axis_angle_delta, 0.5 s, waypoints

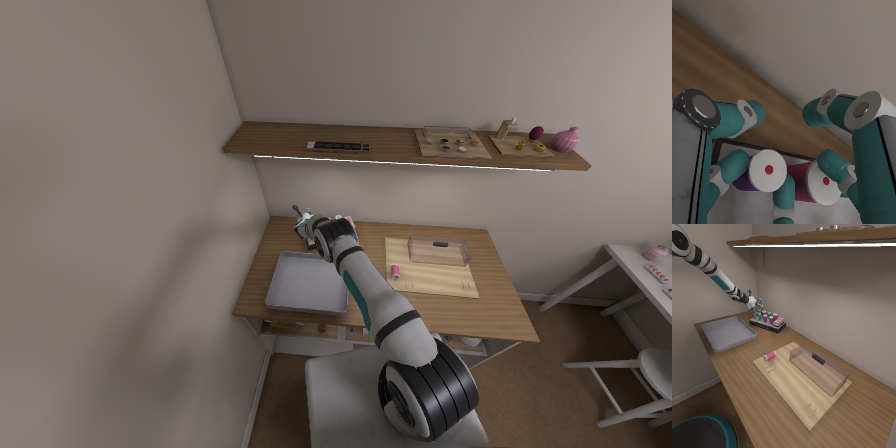R 898 147 924, 79 -14 -60, -36 -90 -27, 54, tips 0 -35 147, 33 -11 147, 20 29 147, -21 28 147, -34 -11 147. Base. Camera 23 173 1822, 67 -13 -73, -19 -98 0

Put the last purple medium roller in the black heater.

position: 0.4 -0.1 0.4; rotation: -0.99 -0.10 0.10 0.1; gripper: 7.8; thumb: 0.0 -1.2 0.0; index: 1.1 -0.3 0.0; middle: 0.7 0.9 0.0; ring: -1.2 0.7 -0.1; little: -1.4 0.3 -0.1
base: 0.0 0.1 0.0
